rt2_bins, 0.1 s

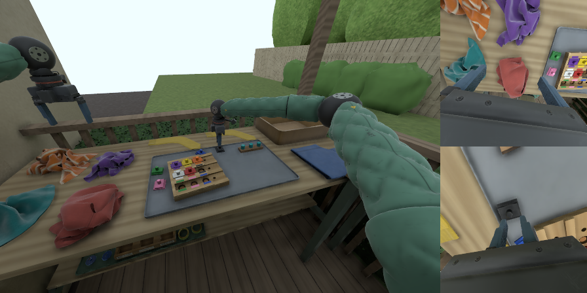R 901 -127 870, -1 0 -100, -100 -5 1, 27. L 739 451 1107, 0 0 -100, 0 -100 0, 110. Camera 146 -12 1315, 84 -14 -53, -16 -99 0

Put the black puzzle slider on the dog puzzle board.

0 130 126 125 128 127 132 192 128 128 128 128 128 128 0
